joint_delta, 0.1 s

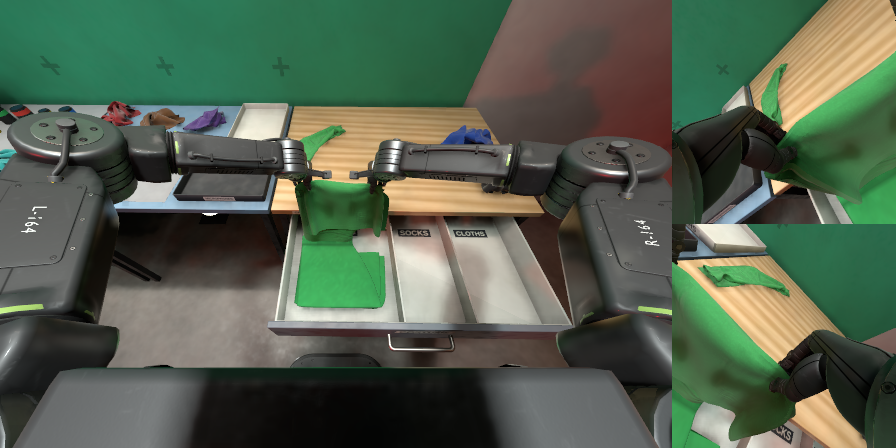R joints 88 33 -107 95 48 -60 80, 595 -106 287, 0 0 -100, 100 0 0, 3, tips 13 26 105, 18 42 105, 4 42 106, -11 40 103, -23 40 91. L joints 94 27 -115 93 52 -56 84, 597 83 287, 0 0 -100, -100 1 0, 1, tips 18 -36 102, 18 -52 107, 4 -47 106, -11 -42 103, -23 -41 92. Torso joints 741. Base. Head 0 55. Camera 127 0 770, 57 0 -82, 0 -100 0

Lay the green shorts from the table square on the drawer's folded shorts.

R497496501489501505495497t506541476i496476486m501487493r501499499l500500500 L497496500489500505497499t500470481i498527487m501513493r500501499 B500500500
